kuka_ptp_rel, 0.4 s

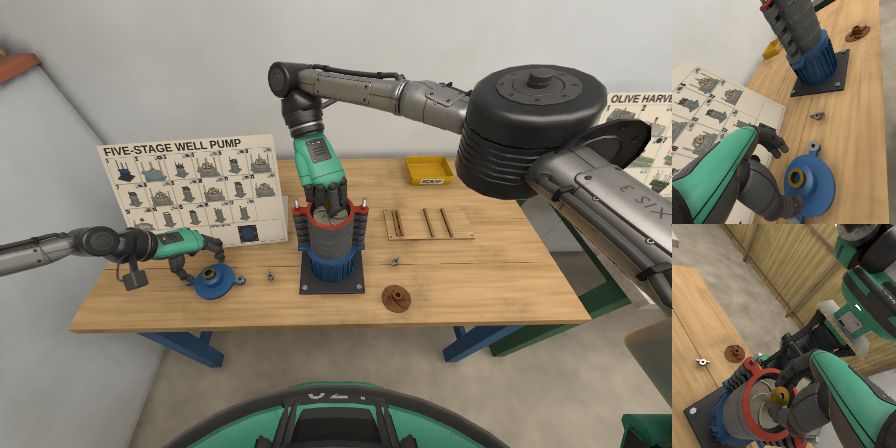R joints 93 -4 -101 48 115 -115 -151, 447 12 253, 0 1 -100, -90 -43 0, 19, tips 15 28 124, 24 63 125, 6 62 125, -10 41 59, -21 40 54. L joints 70 83 -103 106 101 -24 -36, 397 318 84, -1 0 -100, -71 70 0, 61, tips 15 -9 124, 24 -85 125, 6 -85 125, -10 -40 66, -21 -39 60. Torso joints 332. Base. Head 0 49. Camera 97 0 623, 63 0 -78, 0 -100 0

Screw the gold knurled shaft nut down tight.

R: PTP_REL {A1 -2.83, A2 15.70, A3 6.63, A4 13.40, A5 9.50, A6 19.68, A7 42.89}
R: GRIP(4.1)
R: SET_ring({ring_x 0.0, ring_y 0.1, ring_z -1.7})
R: SET_little({little_x -0.2, little_y 0.3, little_z -1.4})
L: PTP_REL {A1 -0.03, A2 -0.04, A3 -0.03, A4 -0.01, A5 -0.08, A6 0.05, A7 0.07}
L: GRIP(61.0)
